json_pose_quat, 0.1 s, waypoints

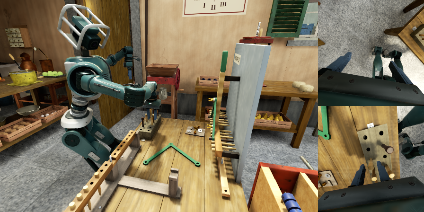R 396 -169 108, 0 0 -100, -88 47 0, 34. L 298 280 294, 0 0 -100, 0 -100 0, 110. Base. Camera 223 -1120 571, 21 91 -37, 97 -23 -1
{"right": {"position": [0.396, -0.169, 0.108], "rotation": [0.001, -0.513, 0.859, 0.000], "gripper": 0.034}, "left": {"position": [0.298, 0.280, 0.294], "rotation": [0.000, 1.000, 0.001, -0.002], "gripper": 0.110}, "base": [0.000, 0.000, 0.000]}

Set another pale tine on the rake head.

{"right": {"position": [0.396, -0.169, 0.109], "rotation": [-0.001, -0.512, 0.859, 0.000], "gripper": 0.000}, "left": {"rotation": [0.000, 1.000, 0.001, 0.000]}}
